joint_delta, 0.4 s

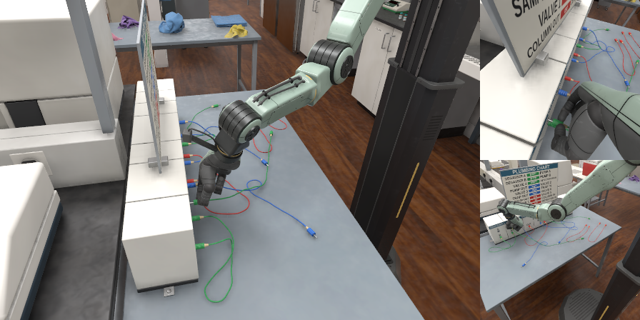R joints -36 38 52 -21 -86 138, 674 339 108, 34 38 -86, -1 -91 -41, 0, tips 21 42 128, 25 66 131, 8 53 76, -13 51 67. Torso joints 822. Base. Camera 685 953 680, -15 -80 -58, -98 18 0

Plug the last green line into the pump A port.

R505500502502507476500t504522488i505479485m500501501r500500501 B500500500
